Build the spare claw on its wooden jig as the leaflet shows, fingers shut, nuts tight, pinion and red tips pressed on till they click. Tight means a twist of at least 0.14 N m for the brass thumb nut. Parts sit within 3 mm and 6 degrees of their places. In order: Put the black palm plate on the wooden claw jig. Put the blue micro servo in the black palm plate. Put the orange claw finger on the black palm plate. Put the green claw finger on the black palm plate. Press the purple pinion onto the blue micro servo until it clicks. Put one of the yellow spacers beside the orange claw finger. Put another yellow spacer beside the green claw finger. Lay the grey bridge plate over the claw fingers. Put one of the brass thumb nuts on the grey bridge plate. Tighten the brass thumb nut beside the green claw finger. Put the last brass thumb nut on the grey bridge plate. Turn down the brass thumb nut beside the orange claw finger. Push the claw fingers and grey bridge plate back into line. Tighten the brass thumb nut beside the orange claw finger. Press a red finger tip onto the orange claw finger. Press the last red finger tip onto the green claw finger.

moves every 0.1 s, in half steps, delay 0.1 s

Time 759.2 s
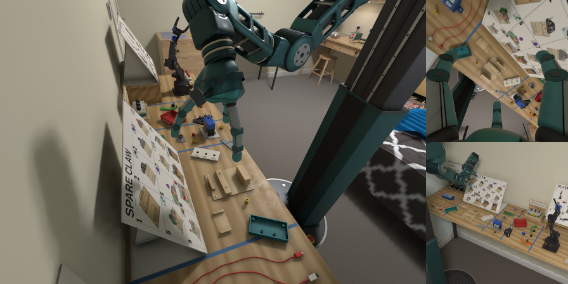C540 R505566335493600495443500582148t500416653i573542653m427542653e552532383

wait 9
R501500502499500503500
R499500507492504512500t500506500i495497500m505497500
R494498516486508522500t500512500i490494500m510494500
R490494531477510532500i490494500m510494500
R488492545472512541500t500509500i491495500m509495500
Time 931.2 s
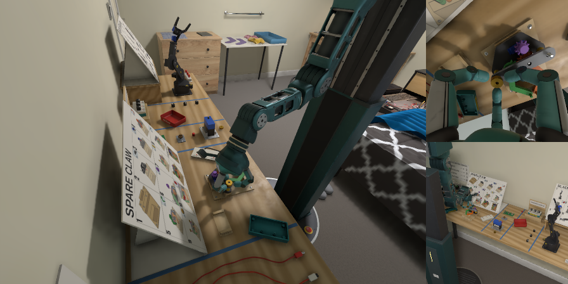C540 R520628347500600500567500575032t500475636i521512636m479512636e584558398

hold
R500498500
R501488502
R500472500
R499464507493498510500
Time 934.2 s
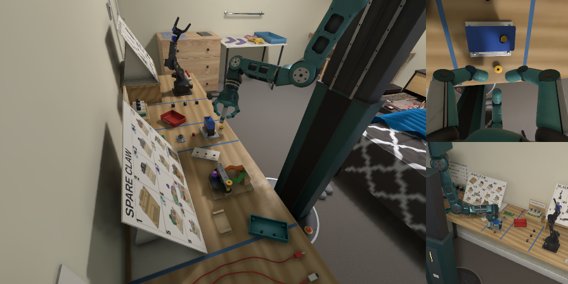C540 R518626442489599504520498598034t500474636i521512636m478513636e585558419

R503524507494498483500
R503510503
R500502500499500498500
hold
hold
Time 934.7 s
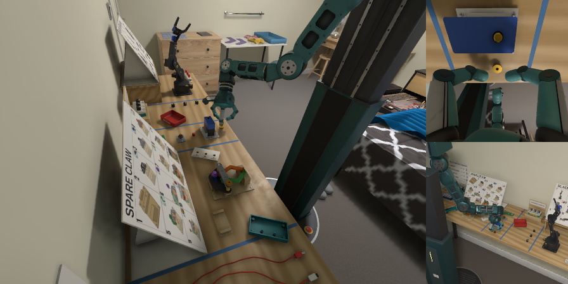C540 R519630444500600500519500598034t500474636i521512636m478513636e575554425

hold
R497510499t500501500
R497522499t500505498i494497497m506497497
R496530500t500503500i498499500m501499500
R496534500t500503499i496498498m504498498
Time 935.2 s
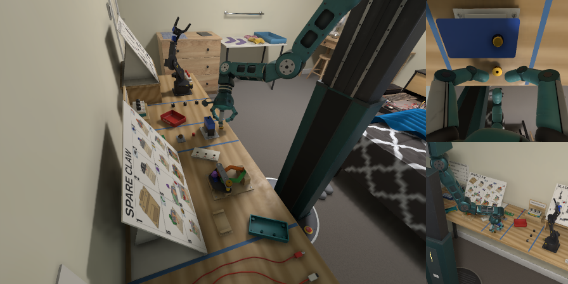C540 R519633444500600500519500598029t500477635i519511635m480512635e574554426

R498532501t500508496i490494494m510494494
R500530500t500501500i498499500m501499500
R500520500t500504498i493496497m506496497
R500512500t500495504i506504505m495503505
R502508499i507504505m495503505
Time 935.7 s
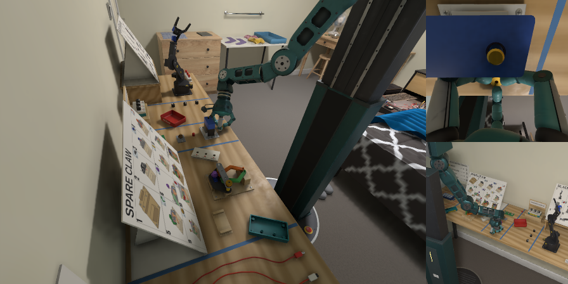C540 R518640444500600500519500598016t500481634i512507632m486508631e570552429

Ri509505506m493504506
Ri510506507m492505507
Ri503502502
Ri500500499m499500500
Ri498499499m502499499
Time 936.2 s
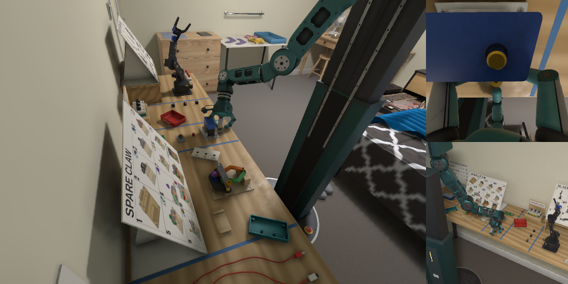C540 R518641444500600500519500598031t500477637i521512638m479512638e570552429

Rm502499498
hold
hold
Rt500503500i497498500m503499500
Rt500505499i495497499m504498500
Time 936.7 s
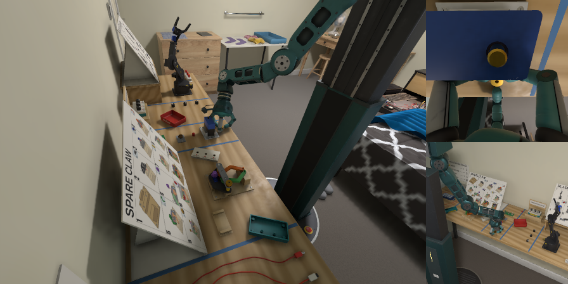C540 R518641444500600500519500598028t500477637i519511637m481511636e570552429

Rm504498500
Rt500504500i495497500m504498500
Rt500499500i501500500m504498500
Rm504498500
Rt500500499i498499499m501500500
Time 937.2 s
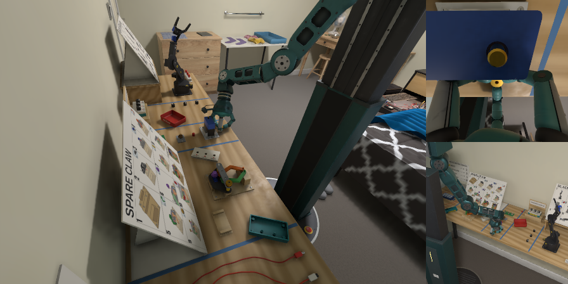C540 R518641444500600500519500598019t500481637i516509637m486508637e570552429

Rt500503498i495497498m502499498
Rt500504498i494496497m503498497
Rt500504498i494497497m504498497
Rt500504498
hold
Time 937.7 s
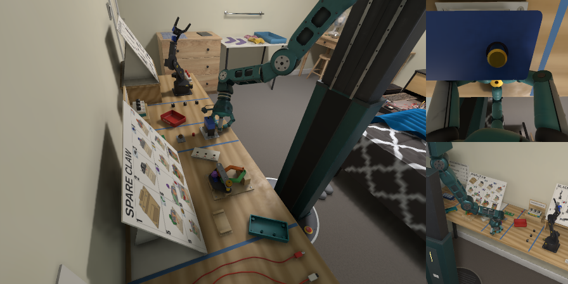C540 R518641444500600500519500598017t500482636i515509637m487508636e570552429

hold
R500492500
R500486500
R502482499
R502478499
R501466497504490509500
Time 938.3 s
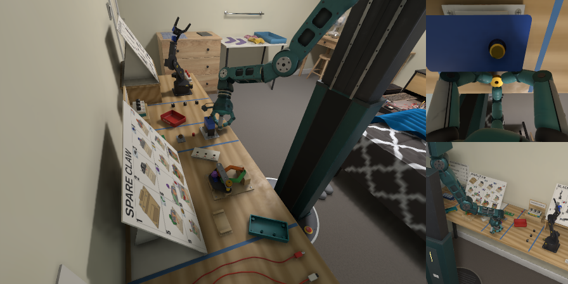C540 R518637444500600500519500598017t500482636i515509637m487508636e572553427

R504456494510476517500
R509450485517458528500i494497496
R509450481522446534500t500504498i493497496m504497498
R509456476528438533500t500505497i492496495m505497497
R506460473531436530500i492496495
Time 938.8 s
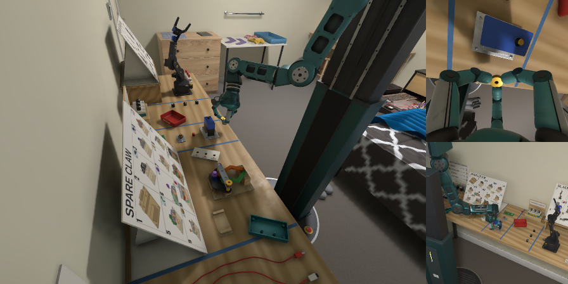C540 R519626441476597510487486598017t500482636i515508636m487508636e584558419

R502466471534436526500i492496495
R499472470534436522500i492497495
R500478467535434515500
R499482463536434512500
R496490462538434507500
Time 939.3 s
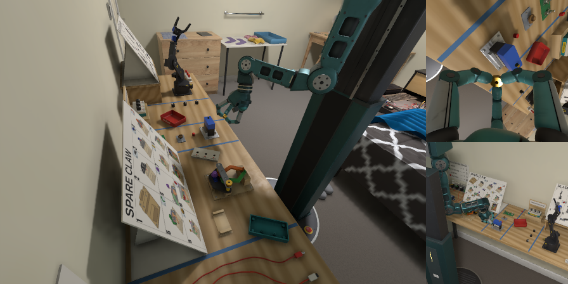C540 R519617431446583515437449559016t500482636i514508636m487508636e600560409

R496494462538436502500
R495498460537434499500
R496500458538434496500
R494498459538436496500
R496498458537436494500
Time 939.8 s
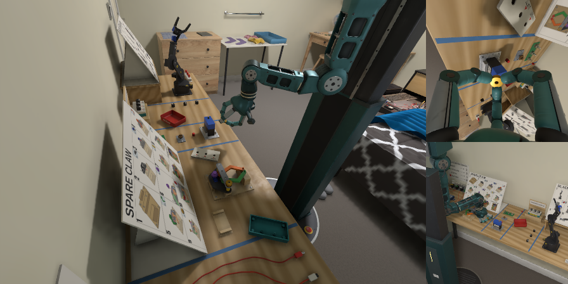C540 R517616422440579509420440499016t500482636i514508636m487508636e603560408

R495500456537434494500i492497496m505496497
R495500456538434496500i492497496m505496497
R495500456537434499500i492497495m505496497
R496500458537434499500i492497495m505496497
R496500458538434501500i492497495m505496497
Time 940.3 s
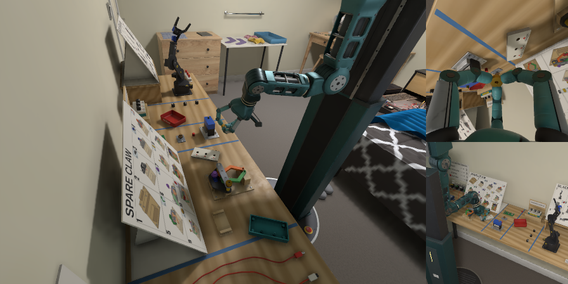C540 R516616409440580500440455434016t500482636i514508636m487507636e605559410

R496500458537434503500i492497495m505496497
R494500457537434503500i492497495
R494500457537434503500i492497495m505496496
R495500456536434506500i492497495m505496496
R496500458536434508500i492497495m505496496
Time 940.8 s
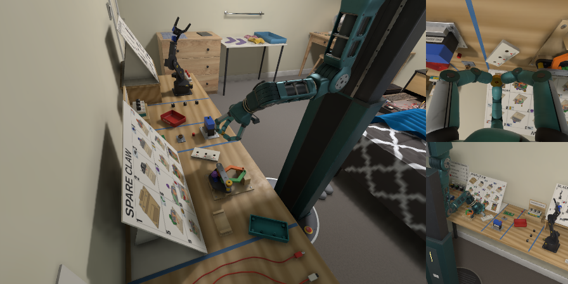C540 R515616397442581491495485401016t500482636i514508636m487507636e607559412

R494498457536434508500i492497495m504496497
R494500457536434506500i492497495m504496497
R495500456535434504500i492497495m504496497
R496500458536434501500i492497495m504496497
R495500460536436497500i492497495m505496497
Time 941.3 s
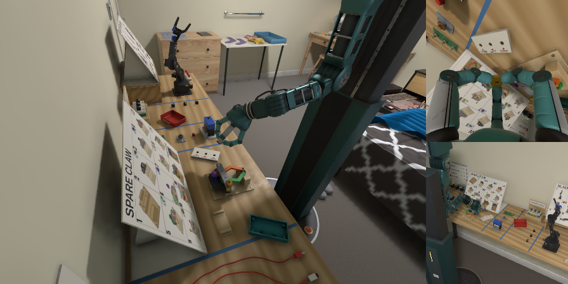C540 R513616385446583483554518418016t500482636i514508636m487507636e609559415

R495500460533438491500i492497495m505496497
R495500465530444489500t500504498i493498496m504497498
R496500471527450488500i494498497m503497498
R497502473524454485500i495499497m503497498
R496504476523458483500i495499497m503497498
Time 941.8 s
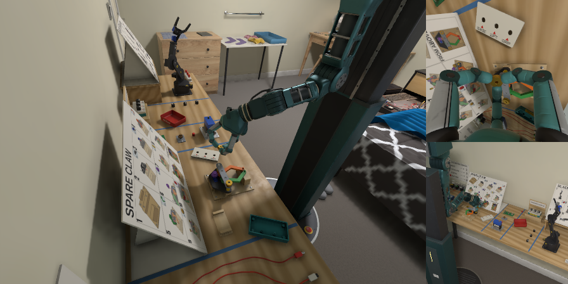C540 R513616376464592485589529465017t500482636i515508636m487508636e606559413

R497508479520458482500i494499497m503497498
R497512479520458480500i494498496m503497497
R497516479520456476500i494498496m503497497
R498520481521456473500i494498496m503497497
R498520486515464476500i493498496m504496497
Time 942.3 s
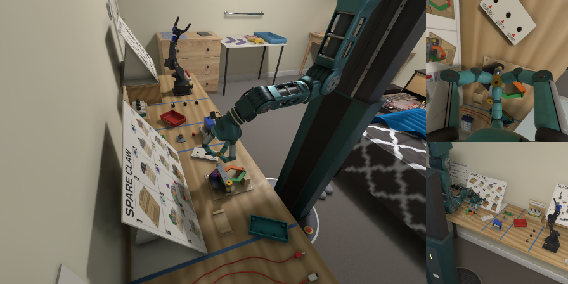C540 R513620370487599493599513507017t500482636i515509636m487508636e597560407

R497518488511472480500t500505497i492498496m505496497
R498512495508484488500i492497496m505496497
Rt500503498i494499497m503497498
R502502499500498500500i494499497m503497498
Ri494499497m503497498
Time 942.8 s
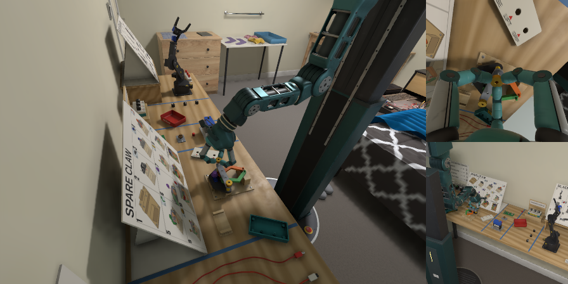C540 R512623368500600500597500525017t500482636i515508636m487507636e588559403

Rt500504498i494499497m503497498
Ri494499497m503497498
Ri494499497m503497498
Ri494499497m503497498
Ri494499497m503497498
Ri494499497m503497498
R498500501i494499497m503497498
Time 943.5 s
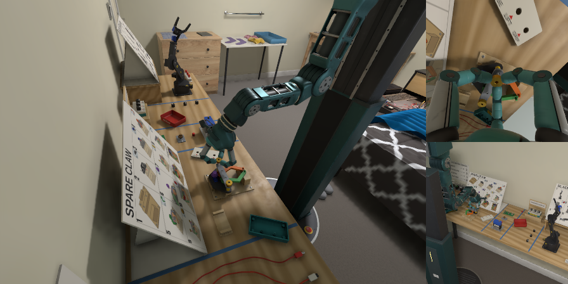C540 R513624368500600500597500525017t500482636i515508636m487508636e588559403

Ri494499497m503497498
Ri494499497m503497498
Ri494499497m503497498
R503500501i494499497m503497498
R507500501i494499497m503497498
Ri494499497m503497498
R504500498i494499497m503497498
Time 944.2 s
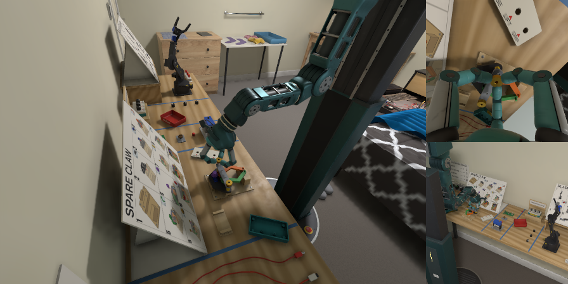C540 R513624368500600500597500525017t500482636i515508636m487508636e588559403

R502504499i494499497m503496498
R500510500i494499497m503496498
R500512500i494499497m503496498
R500510500i494499497m503496497
R500510500i494499497m503496497
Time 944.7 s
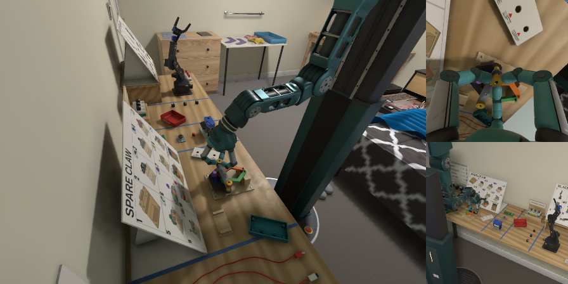C540 R513625368500600500597500526017t500482636i515508636m487508636e588559403

R500508500i494500497m503496497
R500506500i494499497m503496498
Ri494499497m503496498
Ri494499497m503497498
Ri494499497m503497498
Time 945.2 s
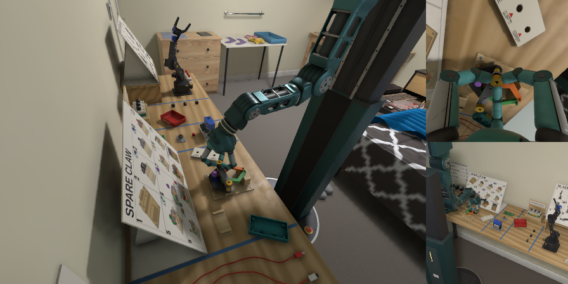C540 R513627368500600500597500525017t500482636i515509636m487507636e588559403

Ri494499497m503497498
R502500499502502499500i494499497m503497498
R500502500502520499500i494499497m503497498
R500502500500542500500i494499497m503496498
R500502500500558500500t500505497i493499496m503496497
R500502500502568499500i492498496m504496497
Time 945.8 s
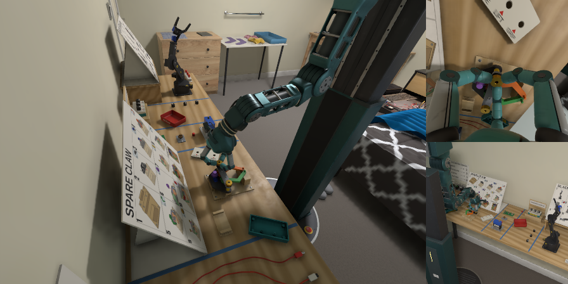C540 R513627368500600500600500499017t500482636i515509636m487507636e587558401

R500502500502576499500i492498496m504495497
R500502500500584500500i492498496m504495497
R500502500500592500500i492499496m504495497
R502502499502598499500i492499496m504495497
R502502499502604499500i492499496m504495497
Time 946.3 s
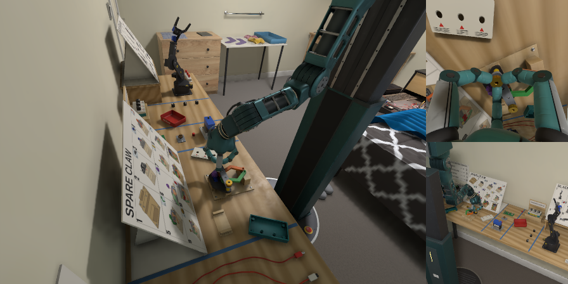C540 R513627368501600500575499433016t500482636i514508636m487507636e580556395

R500502500502606499500i492499496m504495497
R500502500502606499500i492499496m504495497
R502502499502606499500i492499496m504496497
R502500499500606500500i492499496m504496498
R502500499500604500500i493499497m503496498
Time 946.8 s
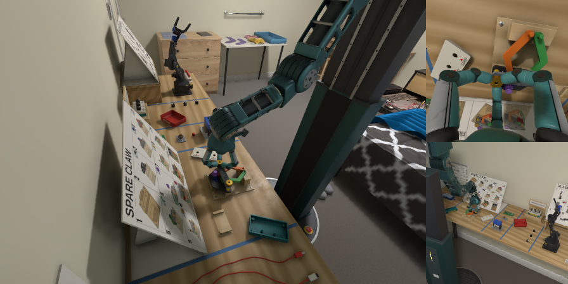C540 R513627368500600500475500403016t500482636i514508635m487508635e561546384

R502502499499602498500i493499497m504495498
R502502499499602498500i493499497m504495498
R501500497500602500500i493500497m504495498
R501500497502602499500i493500497m504495498
R501502497500602500500i493500497m504495497
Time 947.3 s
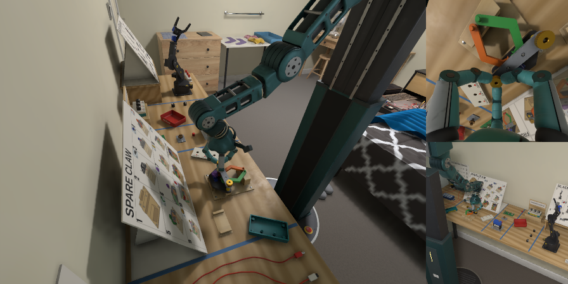C540 R513627369501600501406501465016t500482636i514508635m486508636e550540386

R501502497498602501500t500505497i493500497m504495497
R503502497498602501500i493500497m504495497
R501502497501602502500i493500497m505494497
R501502497501604502500i493500497m505495497
R501502497499606503500i493500497m506494496
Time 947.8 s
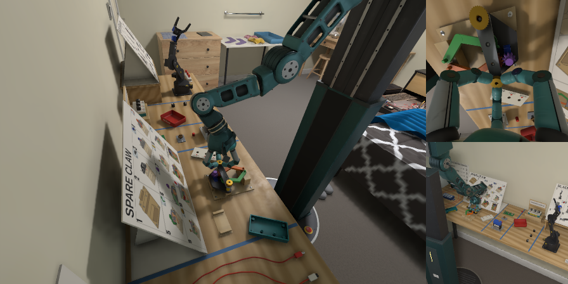C540 R513627369501600501412500548016t500483636i514508635m486508636e555546394

R501502497499608503500i493500497m505494496
R500502496499608503500i493500497m506494496
R500502496502606504500i492500497m505494496
R501500497502604504500i492500497m505494496
R501500497500596504500i492500497m505494496
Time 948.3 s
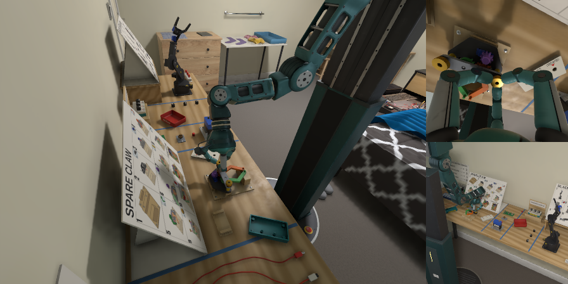C540 R513628369502600501493499600016t500483635i515509636m487508636e571555402

R501500497500590504500i492500497m506494496
R501500497502584504500t500504498i492499496m506494496
R499500498502576504500i492499496m505495496
R499500498502568504500i491499496m505495496
R499500498502562504500i492499496m505495496
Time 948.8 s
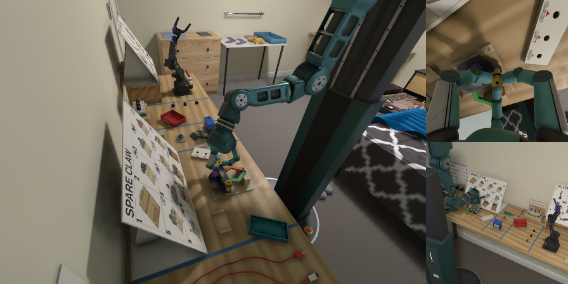C540 R513628369502600500565499576016t500482636i515509636m487507636e584558404

R499500498502542504500i492499496m505495496
R499500498i492499496m505495496
Ri491499496m505495496
Ri491499496m505495496
Rt500504498i493499497m504496497
Rt500502499i497500499m502498499
R500498500t500499500i500500501m499500500
R500496500501480502500i501500500
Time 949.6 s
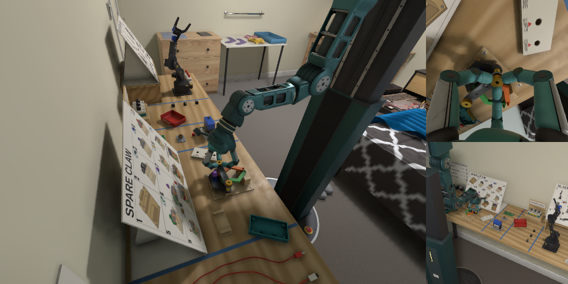C540 R513628368501600500582499558016t500482636i515509636m487507635e587559404

R498496501501454502500t500498500i501501500m498501500
R497496499501438502500t500498500i502501499m498501500
R497496499501430502500m498501500
R498498501500424500500
R496498502498418501500
